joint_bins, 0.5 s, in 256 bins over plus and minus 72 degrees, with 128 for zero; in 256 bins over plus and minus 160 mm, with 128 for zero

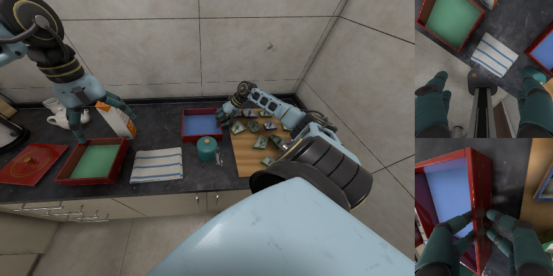R joints 8 64 -6 80 -90 75 -63, 478 -451 787, 28 40 -87, -54 -69 -49, 11, tips 19 -15 131, 19 12 130, -19 13 130, -19 -14 132. L joints 112 7 -93 68 -69 98 -28, 494 -12 1054, 0 0 -100, 0 -100 0, 112, tips 19 66 131, 19 -66 131, -19 -66 131, -19 66 131. Torso joints 634. Base. Head -40 52. Camera 111 -51 1327, 47 -40 -79, -64 -77 0

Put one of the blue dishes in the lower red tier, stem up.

126 132 131 133 131 130 132 39 128 128 128 128 130 128 128 129 128 128 126 127 128 138 128 142 128 127 133 255 128 128 128 128 128 128 128 128 128 128 128 128 128 128 128 128 128 128
